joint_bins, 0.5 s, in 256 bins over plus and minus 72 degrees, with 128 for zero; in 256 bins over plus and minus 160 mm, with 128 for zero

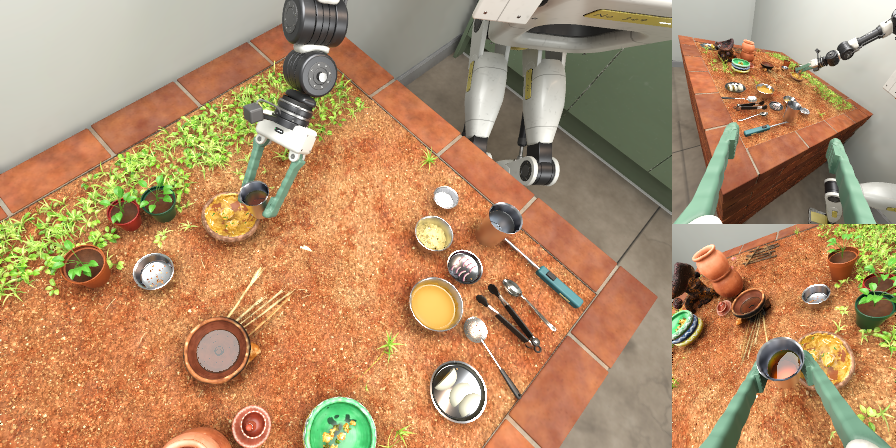R joints 32 128 -42 115 2 -19 -30, 561 -726 102, 68 -31 -66, -55 -82 -19, 43. L joints 101 49 -37 110 -64 27 -102, 586 122 245, 4 -93 -37, -98 -10 15, 124. Torso joints 226. Camera 941 -657 811, -44 10 -89, -2 99 12

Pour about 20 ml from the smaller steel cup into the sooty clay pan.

88 129 184 98 91 140 181 68 128 128 128 128 128 128 128 255 128
